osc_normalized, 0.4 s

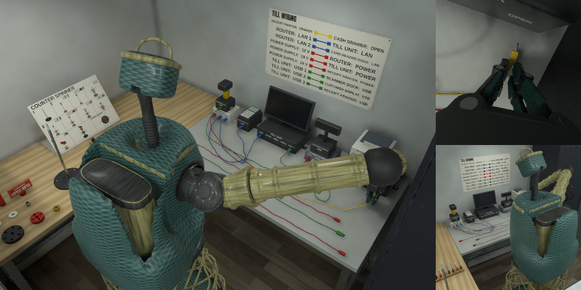R 688 -654 47, 7 -2 -100, -10 -99 1, 11. Base. Camera -584 -715 1314, 62 44 -65, 56 -83 -3

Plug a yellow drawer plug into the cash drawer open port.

[0.075, 0.027, -0.015, 0.001, 0.001, 0.014, 1.00, 0.000, 0.000, 0.000]
